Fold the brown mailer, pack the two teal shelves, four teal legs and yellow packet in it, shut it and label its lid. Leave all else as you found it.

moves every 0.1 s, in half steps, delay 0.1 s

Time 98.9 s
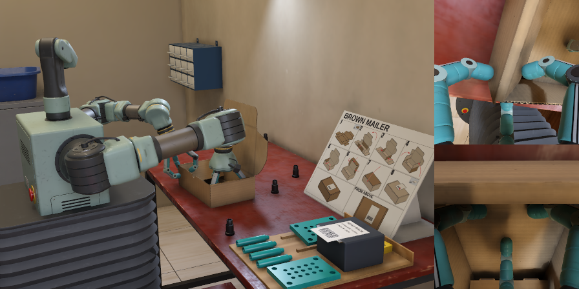C516 R501653639500600500400500505056t500465637i531518637m468518637e502580569 L467646667532594492591467476035t500527632i522487631m478488631e390594708

L497528502507514508500t500496499i496502499m503502499
Ri507505505 L494510501504508502500t500495499i496502499m503502499
L494500501503504501500t500495499i495503498m504503499
L492498502502504499500t500494499i494503498m504503499
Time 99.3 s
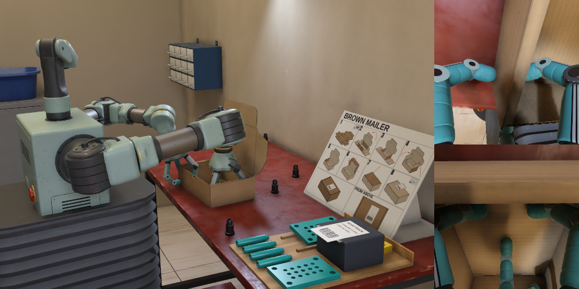C516 R501653639500600500400500505056t500465637i531518637m468518637e502580569 L466651667527596493590472467030t500525632i519489631m481489630e390595708

L490496503500504500500t500493497i494504497m505503498
L489496504t500491496i493504497m505503498
Rt500500501 L489496504498502501500t500489495i493505497m505503498
L489494504497502499500t500488494i493505496m505502498
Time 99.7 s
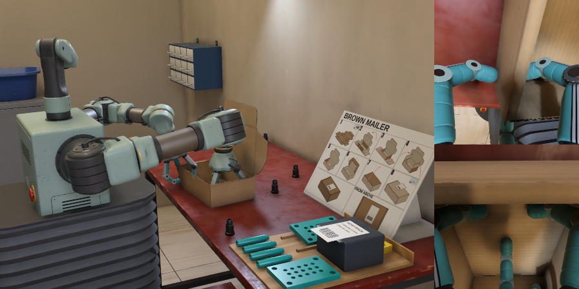C516 R501653639499600500400499505056t500465637i531518637m468518637e502580570 L465650667528596492589471464027t500526633i518490631m484491629e389594708

L489492504496502498500t500487493i492505496m505502498
L489490504492502495500t500486492i492505495m504502498
L491488505488502495500t500486491i492505495m503502498
L493486504487500494500t500485490i492506494m502502498
